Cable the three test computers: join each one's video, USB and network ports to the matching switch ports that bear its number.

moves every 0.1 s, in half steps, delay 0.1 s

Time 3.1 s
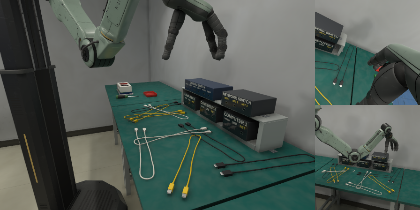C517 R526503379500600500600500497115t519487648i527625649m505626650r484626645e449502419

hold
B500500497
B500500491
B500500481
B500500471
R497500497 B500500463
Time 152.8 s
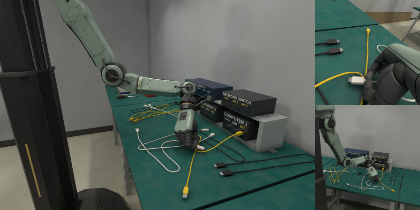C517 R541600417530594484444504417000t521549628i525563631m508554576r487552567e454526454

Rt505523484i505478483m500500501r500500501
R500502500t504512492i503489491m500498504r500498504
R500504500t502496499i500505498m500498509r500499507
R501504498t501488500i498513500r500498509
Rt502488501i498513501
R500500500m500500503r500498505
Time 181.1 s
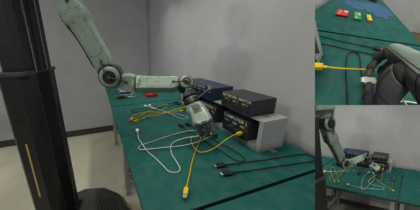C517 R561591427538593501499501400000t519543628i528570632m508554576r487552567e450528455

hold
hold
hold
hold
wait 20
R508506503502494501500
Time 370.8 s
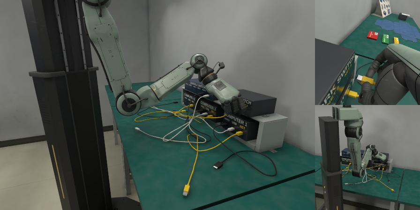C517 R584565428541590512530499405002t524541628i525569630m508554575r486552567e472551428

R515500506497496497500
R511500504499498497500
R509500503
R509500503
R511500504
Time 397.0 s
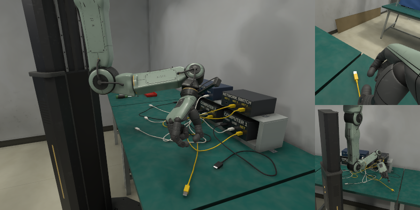C517 R529575378525591466416503446011t522535628i524578631m508552590r487548580e453527422

R482556462502534501500
R486550467502530501500
R488542474500526500500
R494532481501518498500
R497522486503512499500
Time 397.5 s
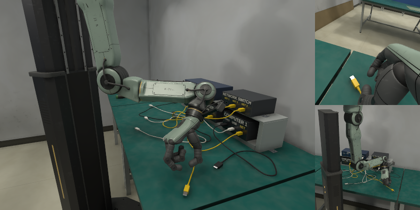C517 R524590368513591461404503474011t522535628i524578631m508552590r487548580e462526420

R498510493502508501500
R498502499
hold
hold
R501506492
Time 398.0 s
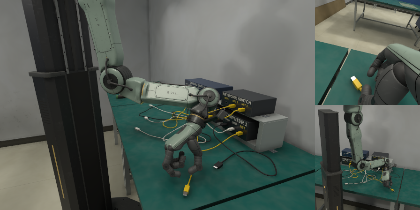C517 R523593366511591461402503480011t522535628i524578631m508552590r487548580e464526419

R504514484
R506522477500502500500
R506528472
R505530481500502500500
R502528490
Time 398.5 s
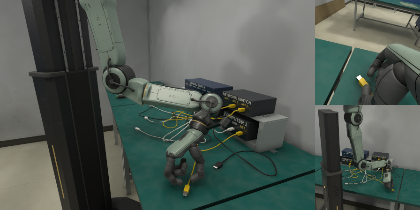C517 R524598361511591461402503481011t522535628i524578631m508552590r487548580e468525418

R501522498
R499516502
R500508500
hold
Ri499500501
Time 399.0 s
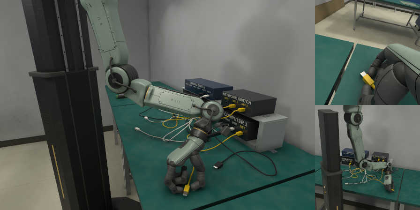C517 R524603360510591461402503482011t522535628i524577630m508552590r487548580e470525417

hold
Rt500501501i499499501
Rt500505501i500496501
hold
Ri500495500
Rt500499500i500500501
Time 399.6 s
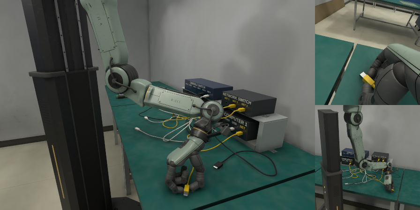C517 R524603360510591461402503482006t522539629i524575630m508552590r487548580e470525417

Rt501506496i502492496m500500498r500500498
Rt502516491i503484491m500499496r500500496
Rt503523486i504478486
Rt503518490i504483490m500500496r500500496
Rt503520489i504481489m500500496r500500497
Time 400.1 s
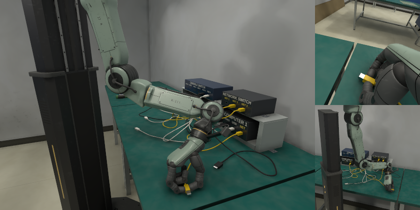C517 R524603360510591461402503482000t523542627i525570628m508552586r487548576e470525417

Rm500500496r500500497
Rt504523487i505478488m500500496r500501497
Rm500500496r500501497
hold
Rt504524486m500501497r500501497
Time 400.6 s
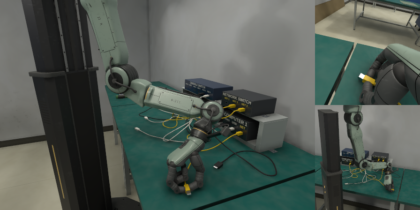C517 R524603360510591461402503482000t522542627i524570629m508552579r487549571e470525417

hold
hold
R501480504t503522488i504479488m500501498r500502499
R502456513500496500500t503520489i504481489
R509442533500484500500t503517491i504484491m500501499r500501499
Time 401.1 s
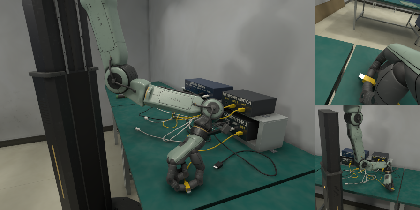C517 R524600361511591461402503481000t522542628i525570630m508554576r487552568e469525417

R520440556500472500500t503518490i503483490
R526448569500466500500
R529456572499464502500
R531462571499462502500
R531466571502460501500t503517491i503484491
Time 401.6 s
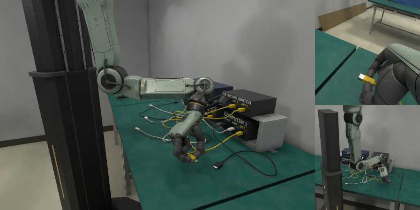C517 R531585377520591465411502455001t522542628i525570630m508554575r487552567e460526422

R530468570502460501500
R528468570499462502500
R530470570500462500500
R532470569500462500500
R532470569500462500500
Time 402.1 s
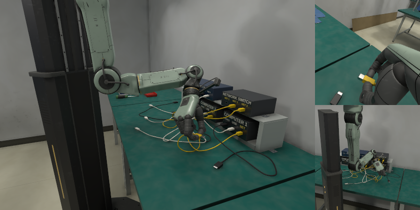C517 R540576397531592475434502425001t522542628i524570630m508554575r487552567e455527423

R530472569502462501500
R528472568502462501500
R530472569500462500500
R531474571500462500500
R532476569500462500500
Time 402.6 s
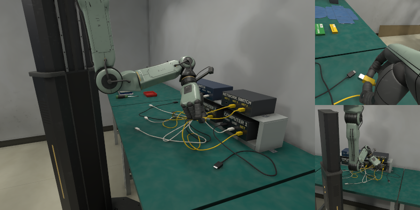C517 R549568418537592487465500406001t522542628i525570630m508554575r487552567e455527424

R532476569500462500500
R530476569502462501500
R530478569502462501500
R532478569500462500500
R534482570500462500500t503515492i503486492
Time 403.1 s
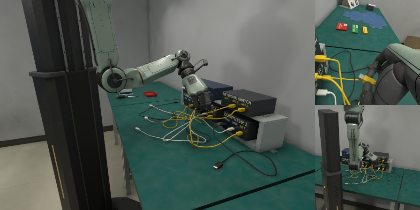C517 R557562438538592500501500400001t522542628i525570630m508554575r487552567e457527426

R537490567500464500500t503516491i503485491
R545506553501476498500
R550522538503486499500t504518491i501483490
R545526523
R532520512
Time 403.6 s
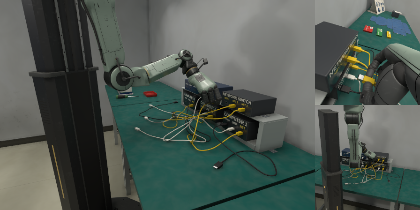C517 R569563453537592509525500403001t522542628i525569630m508554575r487552567e464526431

R516510504
Rt503517492i503485492
R499500497500500500500t503515493i503486493
Rt503511496i502490496m500500499r500500499
Rt502508497i501492497
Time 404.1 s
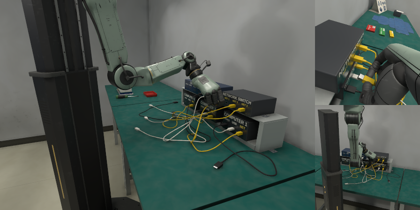C517 R572565454537592510525500403001t523542628i525569630m508554575r487552567e467525432

Ri500492496
Rm500500501r500500501
hold
R502500501
R511500504497500501500
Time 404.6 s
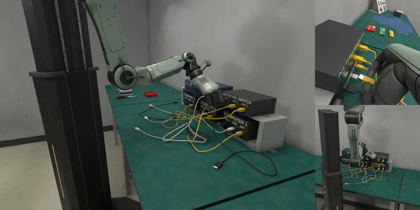C517 R573565454537592510525500403001t523542629i524569631m508554575r487552567e467525432

R519500507495500502500
R521502508496498505500
R519500507496498505500
R513500505
R509500503497500501500
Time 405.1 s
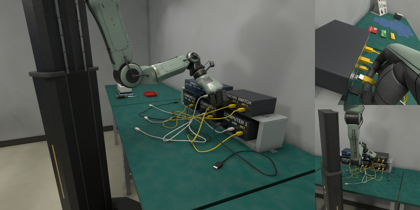C517 R577565455534594506526497403001t523542629i524569631m508554576r487552567e472524435

R509500503
R511498504
R511500504
R509500503501502496500
R506498500505508487500t503509496i502491496
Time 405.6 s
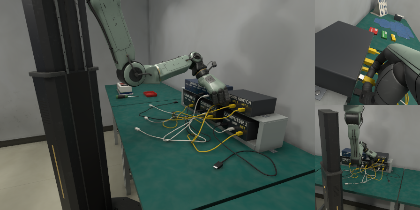C517 R580565456534594506526496403001t522542629i524570630m508554576r487552567e475523437

R504500499504510482500
R503500499502506488500t504511495i502491495
Rt504513494i502489494
Rt504515493i502487492
R504498499t504516492i502485491
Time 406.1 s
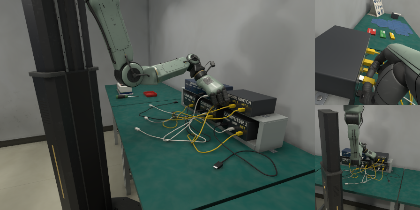C517 R580565456543590506521497402001t522542629i525569631m508554576r487552567e473523436

Rt505522488i504480487
R506498500t506526484i505477484
R508498501t506527484i505476484
R512498502
R517498506i505476483
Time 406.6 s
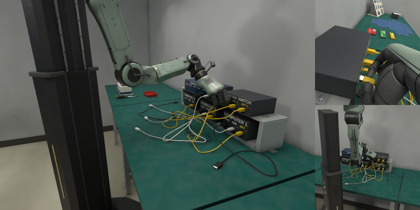C517 R581565457543590506521496402001t522542629i525569631m508554576r487552567e474523437

R519496507
R521496508
R523498508
R524498511t506526484i506475483
hold
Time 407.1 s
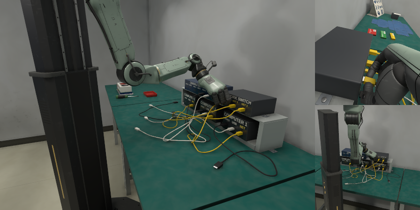C517 R583565457543590506520496402000t520543628i524570631m508554576r487552567e476523438

hold
hold
R506500502500500500500t505517491i504482489
R500500500t501504498i501495498
R498502499t500499500i500501500
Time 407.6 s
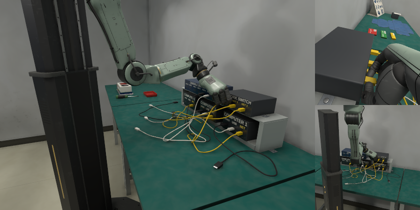C517 R584565457543590506520497402000t519543628i524570631m508554576r487552567e476522438

hold
Rt500499500i500501500
Rt500499500
Rt500496500i499503500
Rt500496500i499504500
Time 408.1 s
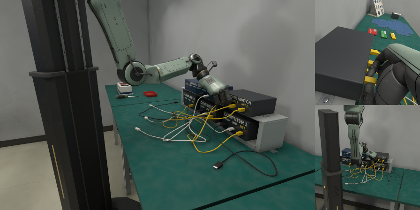C517 R583565457543590506520497402003t519541628i524572631m508554576r487552567e476523438

Rt500498500
R496492499t502499500m500499505r500498504
R487476495t502497500i499504499m500499507r500499506
R473460488500498500500t502497501i500503499m500500507r500499506
R451450478500494500500t502498501i500501500m500500507r500499506
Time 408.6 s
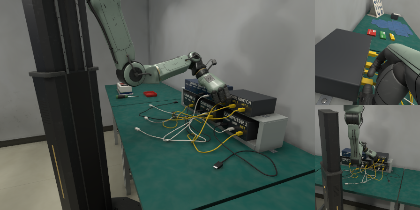C517 R581562457543590506520497402010t521537628i523578631m508553581r487550572e475523438

R438454471501488503500m500499506r500499505
R447474466502478505500t501499500m500499505r500499505
R462492465502468505500r500499503
R471502468502464505500
R475506470502464505500
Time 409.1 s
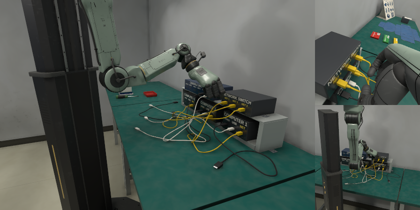C517 R568554449537591516540499408011t522535629i523578631m508552589r487549579e460526427

R475506470502466505500
R475506470502466505500
R477506470502466507500
R478506473502466507500
R478506473500464506500
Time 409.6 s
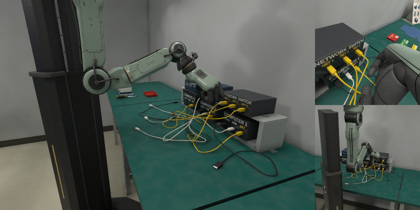C517 R561556441524593528568505427011t522535628i523578631m508552589r487548580e445527420

R478506473501466504500
R481506476501472504500
R485504482499478504500
R490504486499484504500
R493504491499488502500
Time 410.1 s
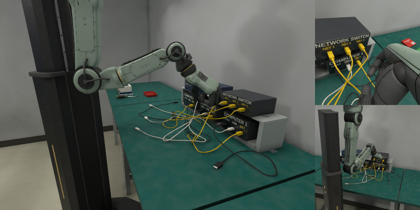C517 R555557435511594533585508448011t522535629i523578631m508552589r487548580e438526421

hold
hold
hold
B498500500
B491500500
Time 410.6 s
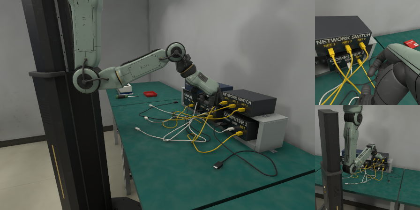C517 R554558434509594533587509452011t522535629i523578631m508552589r487548580e437526422

B480500500
B469500500
B459500500
R495496502 B452500500
B447500500
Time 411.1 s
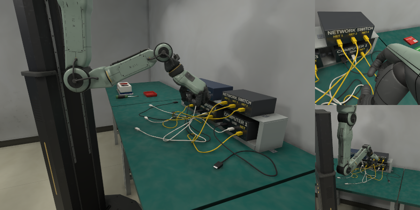C517 R540558441509594534587509451011t522535628i523578631m508552589r487548580e426526428

B445500500
B446500500
B450500500
B456500500
B464500500
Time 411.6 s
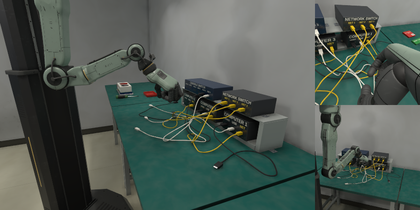C517 R513557454510594533587508451011t522535629i523578631m508552589r487548580e399526441

B475500500
B486500500
B495500502
B500500507
B501500515
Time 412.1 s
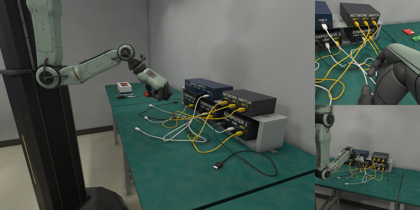C517 R505557459509594533587508452011t522535629i523578631m508552589r487548580e388526446

B501500524
B500500532
B500500539
R499500502 B500500545
B500500551
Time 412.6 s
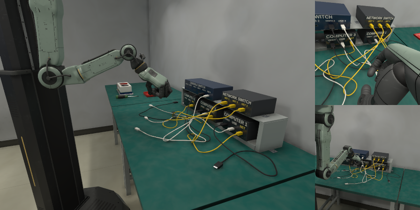C517 R504557473505594534592509462011t522535628i523578631m508552589r487548580e390526446

B500500556
B500500560
B500500563
B500500564
B500500565
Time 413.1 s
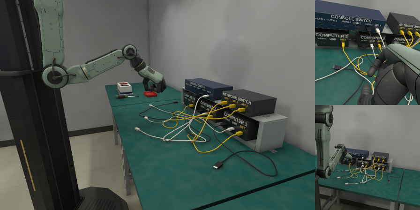C517 R497558499497594535598509484011t522535629i523578631m508552589r487548580e391526448

R500500500 B500500564
B500500563
B500500560
B500500556
B500500551
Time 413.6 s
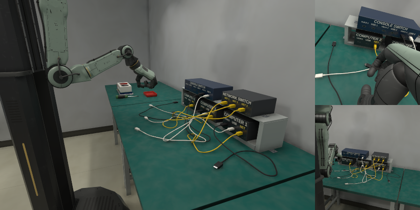C517 R483558525489594533599509508011t522535629i523578631m508552589r487548580e393526450

B500500545
B500500539
B500500532
B500500524
R501500498 B500500516
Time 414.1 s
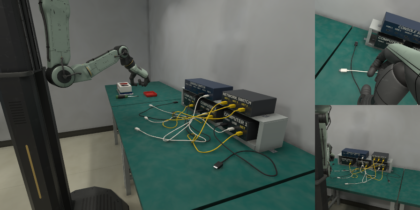C517 R471558540484594531597509523011t522535629i523578631m508552589r487548580e394526451

R503500499 B500500507
hold
hold
hold
R513512511500494500500
R527526525503488499500
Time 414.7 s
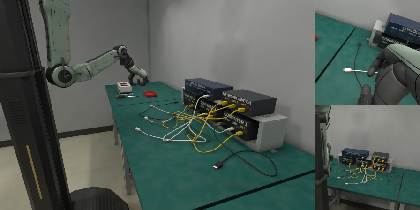C517 R470558541484594531596509525011t522535629i523578631m508552589r487548580e394526451

R541544539503482499500
R550558548503478497500
R552566549503476497500
R549570546505478498500
R548572543505480498500
